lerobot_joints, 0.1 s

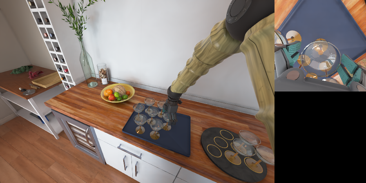R joints 137 -15 18 100 -2 -34 83, 710 55 105, 0 1 -100, -86 -52 -1, 112. Torso joints 742. Base. Camera 131 37 695, 75 35 -56, 42 -91 0
{"j1.pos": 136.6, "j2.pos": -15.4, "j3.pos": 17.6, "j4.pos": 100.4, "j5.pos": -1.5, "j6.pos": -33.8, "j7.pos": 83.3, "grip.pos": 100, "t1.pos": 741.9, "forward.pos": 0.0, "left.pos": 0.0, "turn_left.pos": 0.0}

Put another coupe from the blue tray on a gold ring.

{"j1.pos": 136.5, "j2.pos": -15.4, "j3.pos": 17.5, "j4.pos": 100.4, "j5.pos": -1.5, "j6.pos": -33.8, "j7.pos": 83.3, "grip.pos": 76, "t1.pos": 741.9, "forward.pos": 0.0, "left.pos": 0.0, "turn_left.pos": 0.0}
